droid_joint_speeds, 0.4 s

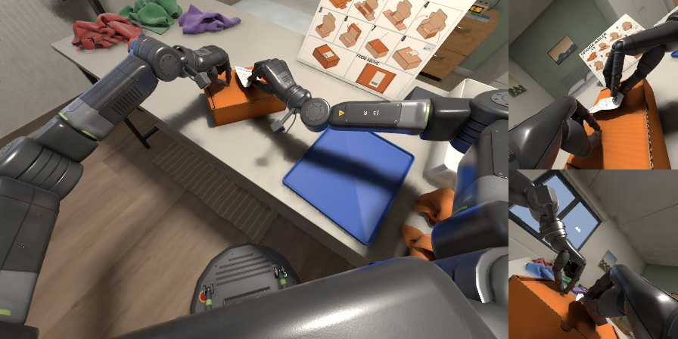R joints 92 55 -106 110 -46 -37 127, 616 -136 896, 74 38 -56, 49 26 83, 0, tips 15 42 125, 22 52 126, 4 50 125, -13 47 121, -28 48 109. L joints 80 17 -66 74 69 -40 -2, 663 -61 870, 25 -32 -91, -57 72 -41, 0, tips 14 -37 121, 18 -49 125, 7 -45 63, -10 -43 56, -22 -42 51. Torso joints 183. Base. Camera 145 -18 1246, 45 -14 -88, -22 -97 4

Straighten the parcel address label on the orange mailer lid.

[-0.01, 0.02, 0.02, -0.02, -0.05, 0.07, 0.06, 1.00, 0.000, 0.000, 0.000, 0.000, 0.000, 0.000, 0.000, 0.000, 0.000, 0.000, 0.000, 0.000, 0.000, 0.000, 0.000, 0.00, 0.00, 0.00, 0.00, 0.00, 0.00, 0.00, 1.00, 0.003, -0.038, -0.013, 0.005, 0.034, -0.016, 0.000, 0.003, -0.005, 0.002, 0.000, -0.004, 0.001, -0.001, -0.002, 0.000, 0.000, 0.000, 0.000]
